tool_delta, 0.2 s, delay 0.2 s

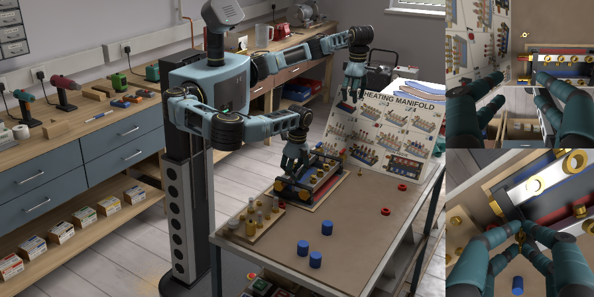R 228 781 1307, -2 100 2, 91 1 42, 0, tips 19 -5 130, 19 8 130, -19 7 130, -19 -7 130. L 463 579 1517, 0 100 0, -60 0 -80, 41, tips 19 28 131, 19 -28 131, -19 -28 131, -19 28 131. Base. Camera 889, -1 46 89, 100 2 0

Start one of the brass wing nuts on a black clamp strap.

R499500503t500525483i500462470m500464471r500536472 L500500500500500500500t500499501i500500499m500500499r500500499 B500500500
